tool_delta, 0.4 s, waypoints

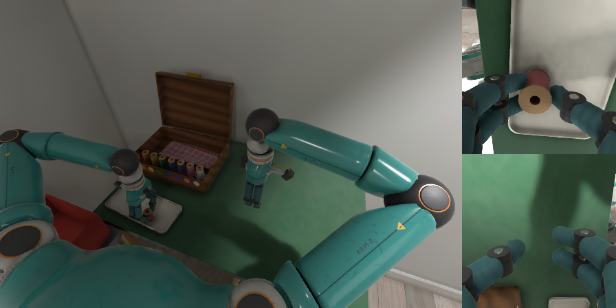R 58 517 391, 0 100 0, -38 0 -93, 24, tips 0 -21 146, 12 20 146, -12 20 147. L -291 656 435, 0 100 1, 38 0 92, 18, tips 0 17 145, 12 -19 146, -12 -18 147. Base. Camera 1479, -2 68 74, 100 3 0

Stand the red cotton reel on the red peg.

R500500500500500500499t500500500i500500500m500500500 L507504448500500500486t500488495i500509497m500510497 B500500500
